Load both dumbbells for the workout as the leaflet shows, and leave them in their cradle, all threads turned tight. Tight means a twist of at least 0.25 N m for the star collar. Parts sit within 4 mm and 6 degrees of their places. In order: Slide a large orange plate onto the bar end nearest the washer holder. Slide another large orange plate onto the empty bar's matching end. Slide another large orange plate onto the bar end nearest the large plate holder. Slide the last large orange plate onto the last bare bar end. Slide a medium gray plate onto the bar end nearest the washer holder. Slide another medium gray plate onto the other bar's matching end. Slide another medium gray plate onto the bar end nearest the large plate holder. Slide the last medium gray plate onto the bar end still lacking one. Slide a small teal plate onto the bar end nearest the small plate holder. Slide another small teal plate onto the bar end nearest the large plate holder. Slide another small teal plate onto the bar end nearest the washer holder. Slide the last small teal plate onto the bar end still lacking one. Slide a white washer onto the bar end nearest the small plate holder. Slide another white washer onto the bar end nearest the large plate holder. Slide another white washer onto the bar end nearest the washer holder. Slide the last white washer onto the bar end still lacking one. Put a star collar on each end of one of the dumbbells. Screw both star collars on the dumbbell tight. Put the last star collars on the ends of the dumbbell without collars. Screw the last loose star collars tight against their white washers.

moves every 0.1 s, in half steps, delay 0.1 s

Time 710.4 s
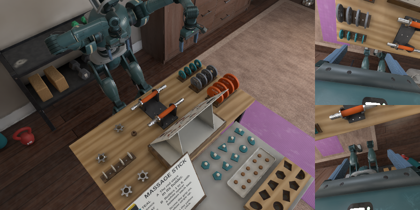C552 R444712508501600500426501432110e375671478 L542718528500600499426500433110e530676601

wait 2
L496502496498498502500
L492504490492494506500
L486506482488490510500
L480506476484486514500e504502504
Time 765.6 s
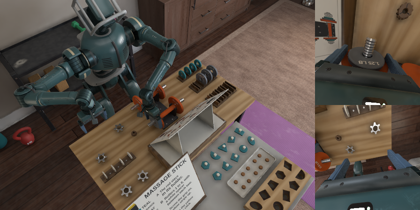C552 R419741408500600500426500432110e345699421 L489781436517597481435526572108e516701508

L490416526502500500500
L516430546504500502500
L546454566504500504500e546464566
L570478582506500504500
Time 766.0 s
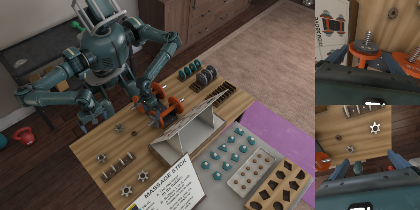C552 R419741408500600500426500432110e345699421 L489766442517597482435525572108e519694514

L582496590506500506500
L588504592506500506500
L590506592508500506500e551506606
L588506590508500506500e539506602
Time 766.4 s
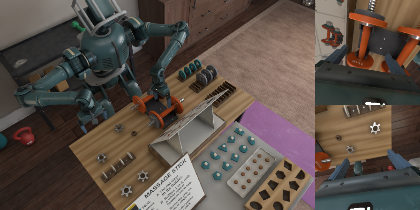C552 R419741408500600500426500432110e345699421 L508764463512598485434519573108e535693539

L588506592508500506500e533512606
L590508594508500506500e525516606
L590508592508500504500e515516600
L588506590508500504500
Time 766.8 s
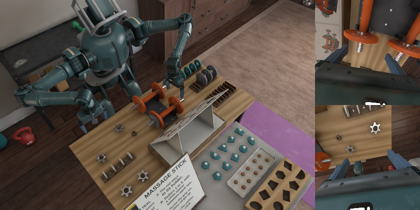C552 R419741408500600500426500432110e345699421 L525765481508599490434513574108e540695557

L588504590506500504500
L588506592506498506500
L588506592508498506500e492520574
L590510592508500504500e488516566
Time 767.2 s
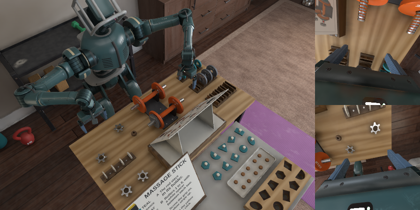C552 R419741408500600500426500432110e345699421 L546767503503600495433506574108e540701581

L588514588506500502500e488520556
L580530582504500502500e490520542
L570544570504500502500e492522532
L546554546e498518512
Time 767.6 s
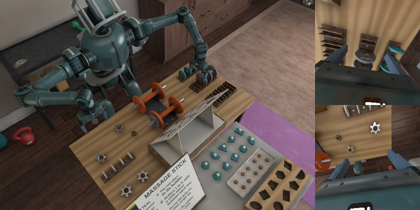C552 R419741408500600500426500432110e345699421 L562770519501600498433502574108e538704590

L524556524
L508534508
L502512502
hold
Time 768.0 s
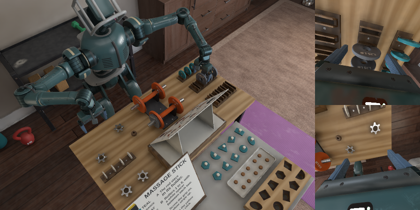C552 R419741408500600500426500432110e345699421 L569780526500600500433500574108e538707592

hold
hold
hold
L500498498
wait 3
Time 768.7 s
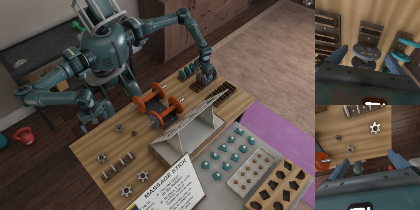C552 R419741408500600500426500432110e345699421 L569780526501600500433501574108e538707592

L500524500
L500546500
L500552500
L500540500
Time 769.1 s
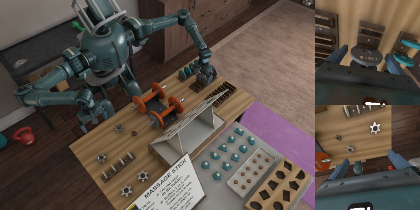C552 R419741408500600500426500432110e345699421 L569788525500600500433501574108e538709590

L500524500
L500508500
hold
L500500500500500500460
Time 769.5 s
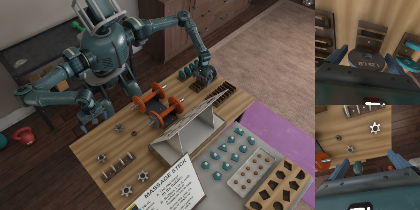C552 R419741408500600500426500432110e345699421 L569791526501600500433501574108e539710589

L500500500500500500460
L500500500500500502460
L500500500500500500460
L500500500500500500490
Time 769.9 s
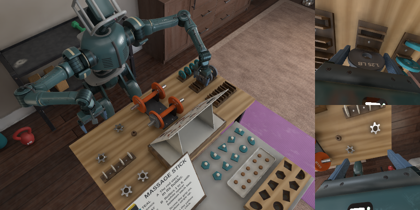C552 R419741408500600500426500432110e345699421 L569791526500600500433500574095e539710589

L500500500500500500490
L500500500500500500490
hold
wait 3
L500470500
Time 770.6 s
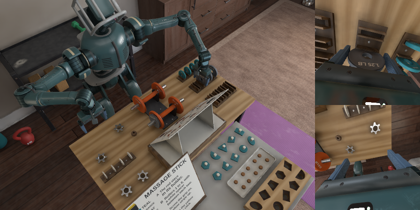C552 R419741408500600500426500432110e345699421 L569791526500600500433500574095e539710589

L498436498
L490404490
L476392484e494470508
L450402468
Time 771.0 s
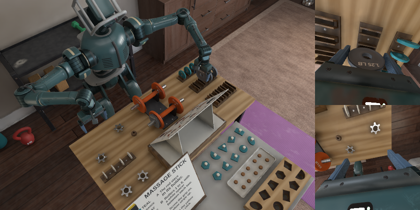C552 R419741408500600500426500432110e345699421 L567774524500600500433500574095e537706592

L422420452502500502500
L400444439
L388466433502500502500e510470452
L382478431e510466438
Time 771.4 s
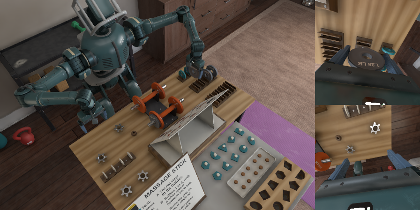C552 R419741408500600500426500432110e345699421 L550763514499600501433499574095e538702589

L382480431502500502500e510468428
L382482431e506468416
L382482431502500502500e499464404
L382482429e493466398
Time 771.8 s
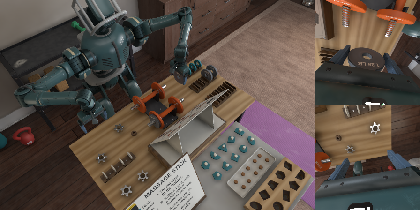C552 R419741408500600500426500432110e345699421 L522759498499600503433497574095e540693569

L382482429500500504500e485468394
L382482429502500504500e475472388
L384482431e465474386
L382482431500500502500e455476388
